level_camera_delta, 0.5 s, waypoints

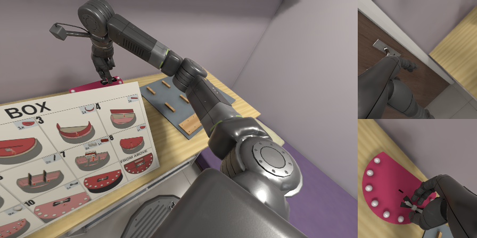R -255 325 448, 17 97 -19, -68 26 69, 20, tips 15 30 125, 24 64 125, 6 65 125, -10 41 59, -22 41 54. L -672 174 31, 1 100 -1, 34 -1 -94, 96, tips 15 13 123, 23 -104 125, 6 -106 126, -10 -40 66, -21 -39 59. Base. Head -47 43. Camera 455, 11 77 63, 99 -15 0

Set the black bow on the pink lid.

R457511492500500500485t501505499i500497499m500499499r500500500l500500500 L500500500t500500500i500498500m500500500l500500500 B500500500
